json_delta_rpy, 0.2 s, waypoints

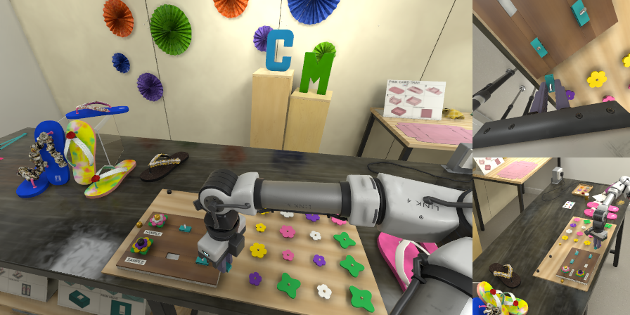R 524 155 76, 0 0 -100, 97 -25 0, 15. Base. Camera 254 30 555, 80 29 -53, 34 -94 0

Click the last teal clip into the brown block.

{"arm": {"position": {"x": -1.4, "y": 107.2, "z": 17.0}, "rotation": {"roll": -0.1, "pitch": 0.3, "yaw": 16.3}, "grip": 0.00}, "base": {"forward": -0.4, "left": -0.4, "turn_left": 0.0}}
